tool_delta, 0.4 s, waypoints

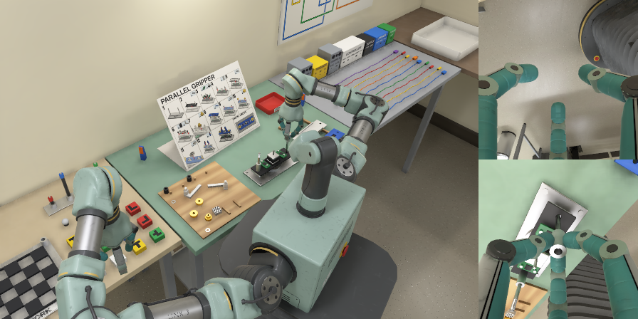R 217 1002 1243, 1 100 1, 67 0 -74, 12, tips 0 -14 146, 13 7 146, -13 7 146. L -262 831 562, 0 100 0, 55 0 84, 50, tips 0 33 147, 29 -16 147, -29 -17 146. Base. Camera 1130, 2 67 74, 100 -3 0

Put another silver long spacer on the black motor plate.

R500501551500500500488t500507497i490494495m510494495 L500500500500500500501t500500500i500500500m500500500 B500500500
